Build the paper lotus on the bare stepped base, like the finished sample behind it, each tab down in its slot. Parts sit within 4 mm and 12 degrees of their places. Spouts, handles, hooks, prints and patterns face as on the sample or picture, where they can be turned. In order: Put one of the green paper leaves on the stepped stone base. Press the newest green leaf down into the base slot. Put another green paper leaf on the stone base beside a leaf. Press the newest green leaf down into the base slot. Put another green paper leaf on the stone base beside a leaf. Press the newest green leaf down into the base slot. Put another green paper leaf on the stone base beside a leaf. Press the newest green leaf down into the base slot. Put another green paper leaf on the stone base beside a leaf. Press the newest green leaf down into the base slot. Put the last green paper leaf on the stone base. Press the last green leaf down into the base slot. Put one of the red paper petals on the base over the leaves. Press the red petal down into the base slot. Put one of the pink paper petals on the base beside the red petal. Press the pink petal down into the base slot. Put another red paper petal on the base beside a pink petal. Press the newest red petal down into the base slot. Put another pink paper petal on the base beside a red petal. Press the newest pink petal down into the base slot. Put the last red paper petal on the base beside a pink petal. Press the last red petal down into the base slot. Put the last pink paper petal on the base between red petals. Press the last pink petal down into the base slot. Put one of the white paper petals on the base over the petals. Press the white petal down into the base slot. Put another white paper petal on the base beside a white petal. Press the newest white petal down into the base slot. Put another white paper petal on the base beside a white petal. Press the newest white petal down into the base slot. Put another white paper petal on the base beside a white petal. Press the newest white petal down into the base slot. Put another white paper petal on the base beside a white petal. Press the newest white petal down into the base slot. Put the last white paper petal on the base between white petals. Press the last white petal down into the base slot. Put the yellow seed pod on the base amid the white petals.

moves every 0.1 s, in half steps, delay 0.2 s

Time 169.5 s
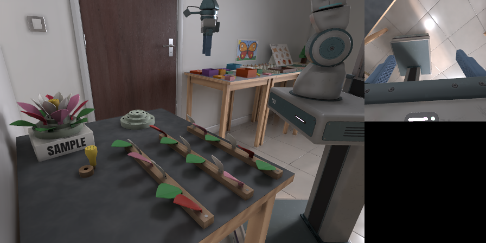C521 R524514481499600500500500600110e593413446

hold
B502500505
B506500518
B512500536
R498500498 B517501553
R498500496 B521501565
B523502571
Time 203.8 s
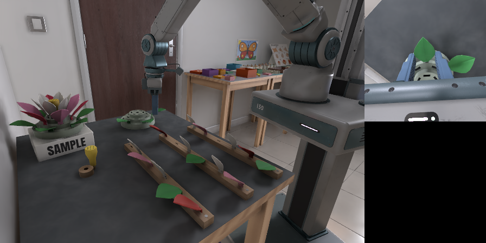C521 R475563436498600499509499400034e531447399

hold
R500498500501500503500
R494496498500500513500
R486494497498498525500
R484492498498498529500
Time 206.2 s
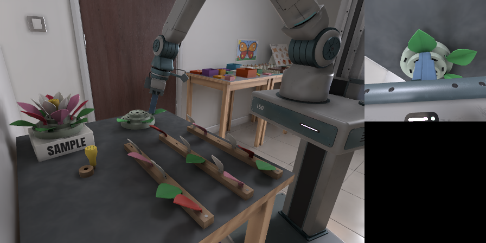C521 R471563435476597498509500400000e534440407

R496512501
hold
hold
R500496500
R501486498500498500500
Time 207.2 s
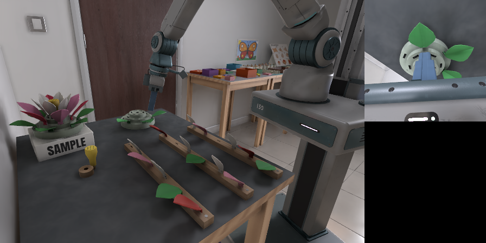C521 R471559434477597496513499401000e536438406

R529484449501434496540
R529496447501428496540
R528500446501426496532
R529500449501428496500
R529500447501428496500
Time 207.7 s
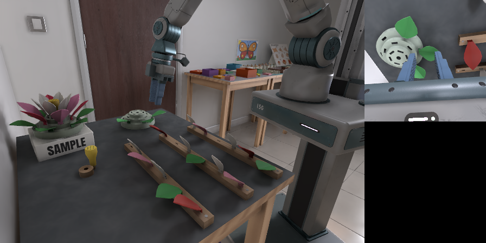C521 R477551423483598487560500420040e544431408

R529500447501426498500
R529500449503426499500
R531500449503428499500
R531500449503428499500
R529500449503428499500
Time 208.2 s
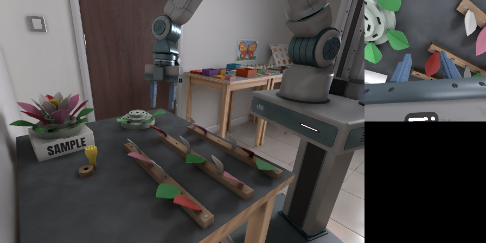C521 R485551410495598482597500475050e546429409

R528500451503426499500
R528500451502426501500
R528500451502428501500
R528500451504428501500
R526500450504428501500
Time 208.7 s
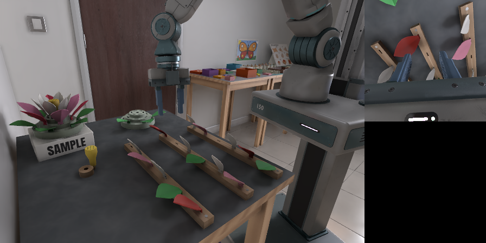C521 R492551396506599486592500540050e548428406

R526500452501428503500
R526500452501426503500
R527500452501426503500
R526500450501428503500
R526500450499428502500
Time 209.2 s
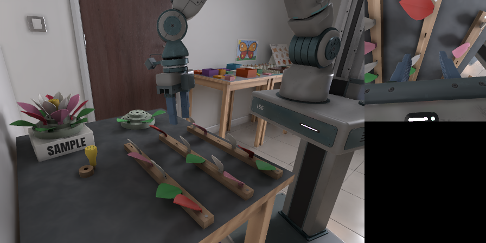C521 R500551384510599494548500588050e550428402

R524500451499428502500
R524500451499428502500
R526500452499428502500
R522502455499434502500
R520506461499442502500
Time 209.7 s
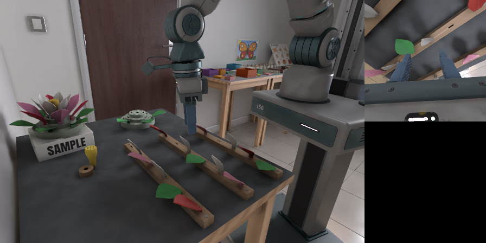C521 R506551371509600501484500599050e552428398

R515518469499458502500
R509528480499472502500
R503522491
R501508498498496499500
hold
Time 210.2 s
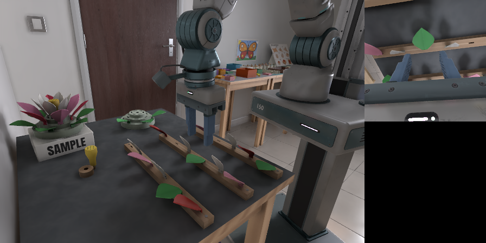C521 R511554362506600505442500581050e552429395

hold
R500510500
R500520500
R500518500
R500510500
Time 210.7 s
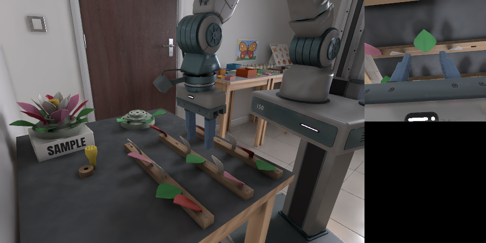C521 R511556361506600504440500580050e551430394

hold
hold
hold
R501508503
R503516503
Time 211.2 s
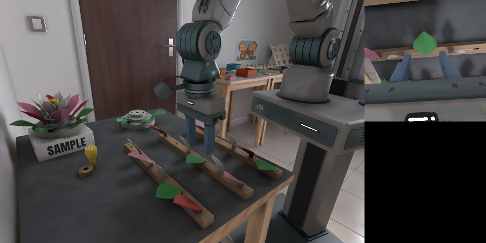C521 R511559361506600504440500580050e550432393

R503526503
R501530503
R501528503
R502524501
R500516500
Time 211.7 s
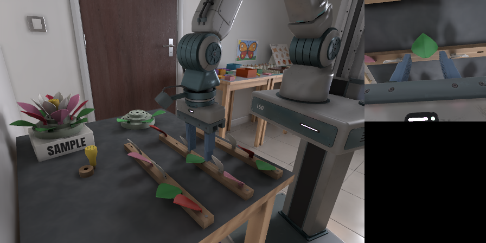C521 R512564362506600504440500580050e547434392

R500510500
hold
hold
R500500500500500500497
hold
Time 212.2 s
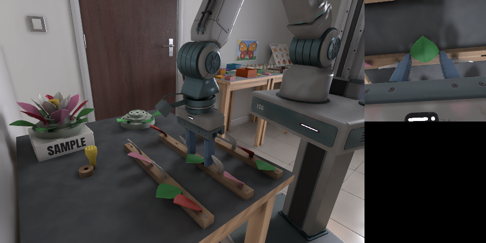C521 R512567362506600504440500580050e546436391

R500500500500500500497
hold
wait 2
R500500500500500500497
R500500500500500500496
R500500500500500500509
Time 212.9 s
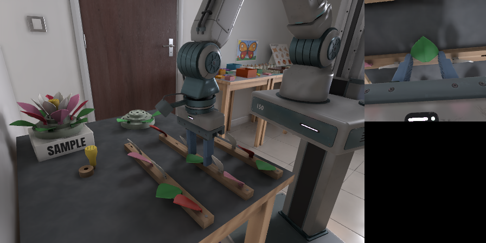C521 R512567362506600504440500580045e546436391

R500500500500500500497
hold
hold
R500500500500500500496
R500500500500500500509
R500500500500500500497
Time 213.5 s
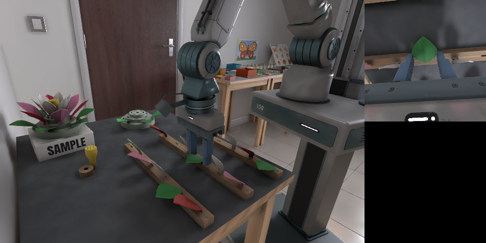C521 R512567362506600504440500580041e546436391

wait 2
R500500500500500500496
R500500500500500500509
R500500500500500500497
R500500500500500500496
R500500500500500500509
R500500500500500500497
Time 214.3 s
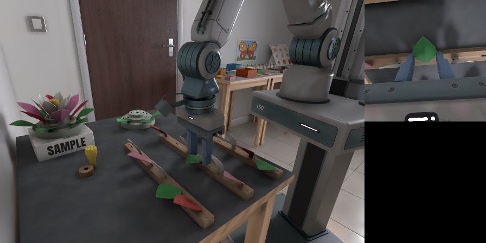C521 R512567362506600504440500580038e546436391

hold
R500500500500500500496
R502500501500500500509
R502500501500500500497
R500500500500500500514
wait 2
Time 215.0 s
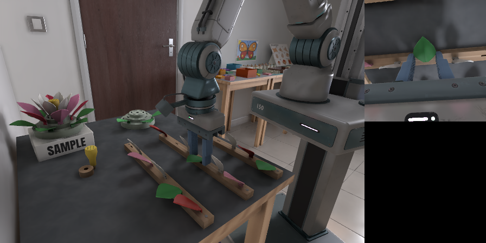C521 R512567362506600504440500580036e546436391

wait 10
R500500500500500500497
hold
hold
R500500500500500500497
hold
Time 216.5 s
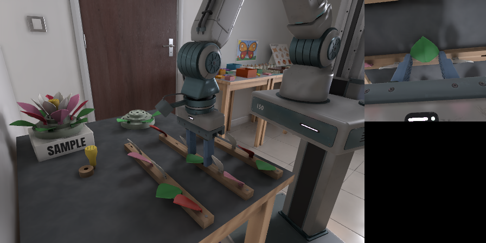C521 R512567362506600504440500580047e546436390

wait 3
R500500500500500500497
R500500500500500500496
R500500500500500500509
R502500501500500500497
hold
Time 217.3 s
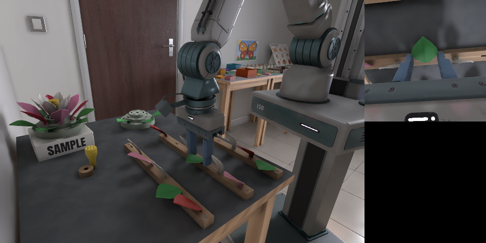C521 R512567362506600504440500580042e546436390

hold
R500500500500500500496
R500500500500500500509
R500500500500500500497
R499500502500500500509
R500498500500500500509
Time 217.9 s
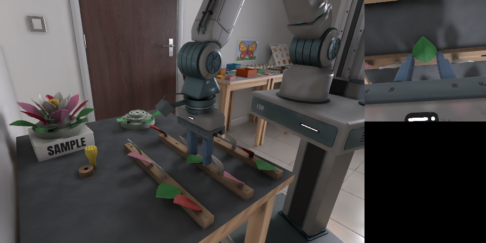C521 R512567362506600504440500580040e546436390

R500494500
R500484500
R497462508500504500500
R493442514500512500500
R483436530500526500500
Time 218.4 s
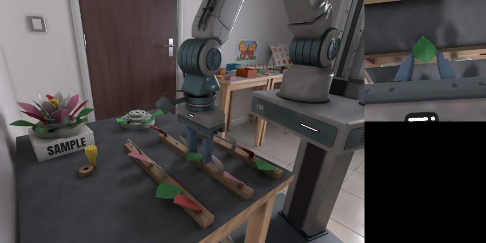C521 R512565362506600504440500580040e547435391

R474444548500542500500
R466466566499556502500
R461486575499566502500
R456498582499572502500
R453500583501574504500
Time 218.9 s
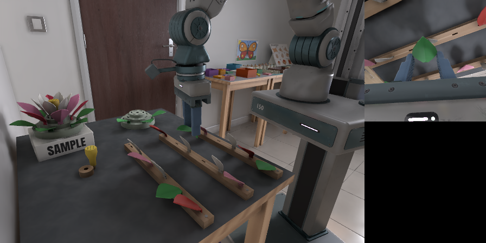C521 R506552374506600502471500596040e552427399

R455500584501574504500
R455500584501572503500
R455500584501572503500
R455500584503574503500
R457500585503574503500
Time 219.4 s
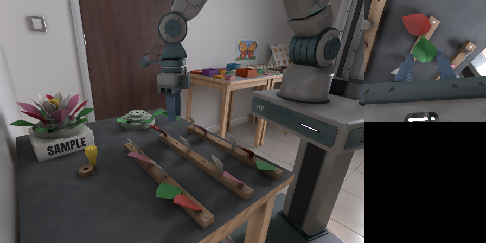C521 R494552395504600498536500593040e549428405

R455500584503572503500
R457500586503572503500
R455500586503572503500
R457500585503572503500
R457500585504574501500
